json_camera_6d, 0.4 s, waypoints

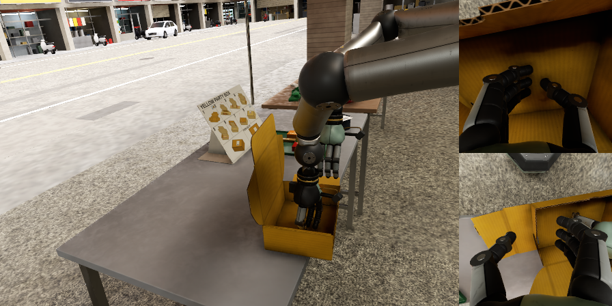R 323 50 1045, 3 97 25, -42 24 -88, 68, tips 0 -43 145, 23 43 147, 0 43 147, -23 42 147. L 226 214 968, 5 92 39, -57 35 -75, 13, tips 0 17 143, 23 -13 144, 0 -13 145, -23 -14 145. Base. Camera 614, -9 -92 -39
{"right": {"position": [0.323, 0.050, 1.045], "rotation": [0.908, 0.078, -0.412, -0.418, 0.236, -0.877], "gripper": 0.068, "thumb": [0.000, -0.043, 0.145], "index": [0.023, 0.043, 0.147], "middle": [0.000, 0.043, 0.147], "ring": [-0.023, 0.042, 0.147]}, "left": {"position": [0.226, 0.214, 0.968], "rotation": [0.822, 0.179, -0.540, -0.567, 0.348, -0.747], "gripper": 0.013, "thumb": [0.000, 0.017, 0.143], "index": [0.023, -0.013, 0.144], "middle": [0.000, -0.013, 0.145], "ring": [-0.023, -0.014, 0.145]}, "base": [0.000, 0.000, 0.000]}

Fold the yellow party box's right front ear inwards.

{"right": {"position": [0.315, 0.077, 1.035], "rotation": [0.909, 0.075, -0.409, -0.410, 0.332, -0.850], "gripper": 0.050, "thumb": [0.000, -0.034, 0.144], "index": [0.023, 0.036, 0.147], "middle": [0.000, 0.036, 0.147], "ring": [-0.023, 0.036, 0.147]}, "left": {"position": [0.230, 0.224, 0.969], "rotation": [0.820, 0.178, -0.545, -0.570, 0.345, -0.745], "gripper": 0.018, "thumb": [0.000, 0.019, 0.144], "index": [0.023, -0.016, 0.146], "middle": [0.000, -0.017, 0.146], "ring": [-0.023, -0.016, 0.146]}, "base": [0.000, 0.000, 0.000]}
